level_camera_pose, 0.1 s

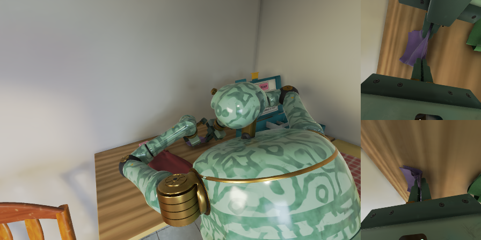R 112 510 870, -45 81 36, 37 54 -76, 5. L 39 490 825, 16 76 62, 36 55 -76, 3. Base. Camera 544, -3 40 92, 100 8 0
R528628467455581536537554424005 L510622456516576562536555424003 B500500500

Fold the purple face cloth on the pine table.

R529629466455582535537553424006 L511624455516577562536553423000
